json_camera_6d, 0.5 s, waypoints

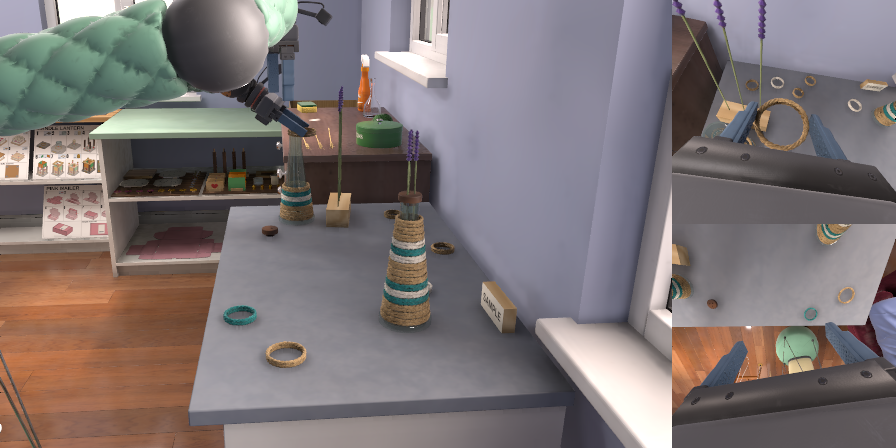R -106 -255 1214, -1 94 33, 31 31 -90, 110. L -85 -240 1605, 82 55 17, -3 33 -95, 71. Base. Camera 574, 0 -94 -33
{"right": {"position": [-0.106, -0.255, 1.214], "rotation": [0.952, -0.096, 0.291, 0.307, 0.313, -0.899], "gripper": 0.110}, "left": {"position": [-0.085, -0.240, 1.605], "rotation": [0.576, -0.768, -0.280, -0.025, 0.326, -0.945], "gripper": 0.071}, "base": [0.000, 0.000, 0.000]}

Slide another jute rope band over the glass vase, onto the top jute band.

{"right": {"position": [-0.105, -0.255, 1.214], "rotation": [0.952, -0.096, 0.291, 0.307, 0.314, -0.899], "gripper": 0.110}, "left": {"position": [-0.106, -0.267, 1.684], "rotation": [0.577, -0.775, -0.260, 0.026, 0.335, -0.942], "gripper": 0.061}, "base": [0.000, 0.000, 0.000]}
